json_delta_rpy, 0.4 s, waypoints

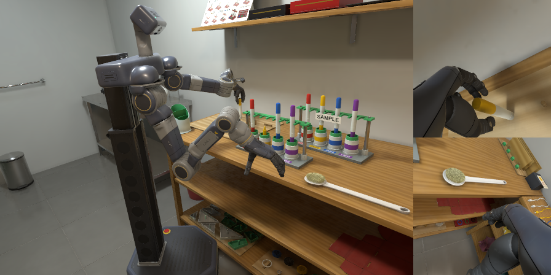R 481 -320 131, 0 0 -100, 100 0 0, 96, tips 15 -12 123, 21 106 124, 4 106 125, -13 107 122, -28 104 102. L 445 706 136, 0 0 -100, -58 -82 0, 36, tips 15 -21 124, 23 -72 125, 6 -72 125, -10 -41 66, -22 -39 59. Base. Camera 383 -1173 602, -10 93 -36, 99 7 -9

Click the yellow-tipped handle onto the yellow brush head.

{"right": {"position": {"x": 0.0, "y": 0.0, "z": -0.1}}, "left": {"position": {"x": -0.7, "y": -1.8, "z": -0.1}, "thumb": {"thumb_x": 0.2, "thumb_y": 0.2, "thumb_z": 0.0}, "index": {"index_x": 0.0, "index_y": -0.1, "index_z": 0.0}, "middle": {"middle_x": 0.0, "middle_y": -0.1, "middle_z": 0.0}, "ring": {"ring_x": -0.1, "ring_y": 0.2, "ring_z": -0.3}, "little": {"little_x": 0.4, "little_y": 0.0, "little_z": -0.6}}, "base": {"forward": -0.1, "left": 0.2, "turn_left": 0.0}}
